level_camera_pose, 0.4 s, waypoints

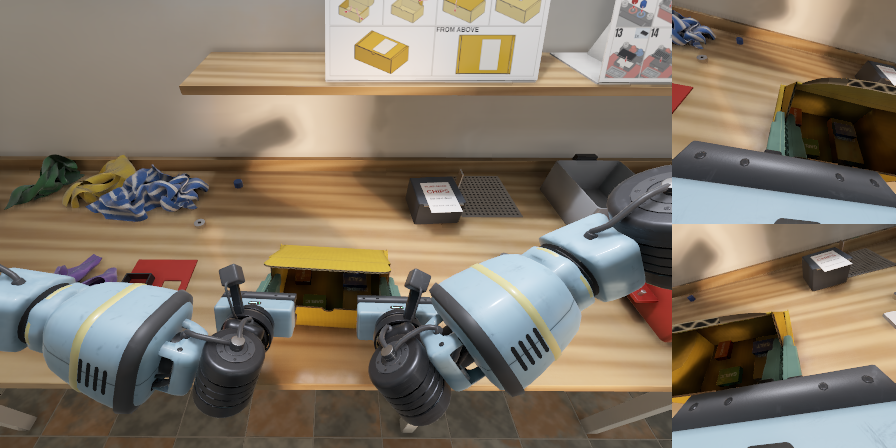R 91 459 297, 4 46 89, 100 -2 -4, 2. L -113 461 307, 5 45 89, 100 0 -5, 2. Base. Head 0 46. Camera 571, 0 71 70, 100 0 0
R523615324504546589600498496002 L472615327505545589600500495002 B500500500 E500500

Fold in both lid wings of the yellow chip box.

R522614323503546589600498498020 L472615327504546589600502494000
